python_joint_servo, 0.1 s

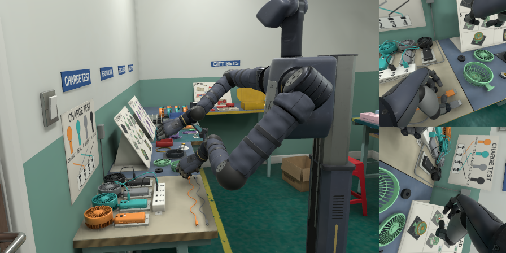R joints 90 71 -121 119 -5 -41 33, 563 -335 151, 66 -49 -57, 60 80 0, 7, tips 18 31 107, 18 63 108, 7 44 74, -10 40 66, -21 39 60. L joints 41 6 -84 97 4 -71 109, 428 -176 30, 0 -53 -85, -99 -11 7, 11, tips 17 -28 106, 18 -66 108, 6 -43 74, -10 -40 66, -21 -39 60. Torso joints 709. Base. Camera 397 1113 521, 1 -98 -21, -100 -1 -3
right.servo_j([1.577, 1.234, -2.118, 2.074, -0.084, -0.717, 0.582])
right.gripper.move(0.007)
right.move_thumb(0.018, 0.031, 0.107)
right.move_index(0.018, 0.063, 0.108)
right.move_middle(0.007, 0.044, 0.074)
right.move_ring(-0.010, 0.040, 0.066)
right.move_little(-0.021, 0.039, 0.060)
left.servo_j([0.717, 0.099, -1.462, 1.693, 0.076, -1.231, 1.908])
left.gripper.move(0.011)
left.move_thumb(0.017, -0.028, 0.106)
left.move_index(0.018, -0.066, 0.108)
left.move_middle(0.006, -0.043, 0.074)
left.move_ring(-0.010, -0.040, 0.066)
left.move_little(-0.021, -0.039, 0.060)
torso.move(0.709)
base.move(0.000, 0.000, 0.000)

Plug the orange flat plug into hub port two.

right.servo_j([1.575, 1.233, -2.117, 2.073, -0.086, -0.718, 0.584])
right.move_thumb(0.017, 0.031, 0.107)
right.move_little(-0.021, 0.039, 0.059)
left.servo_j([0.714, 0.054, -1.463, 1.595, 0.119, -1.182, 1.916])
left.move_index(0.017, -0.065, 0.107)
left.move_little(-0.021, -0.039, 0.059)
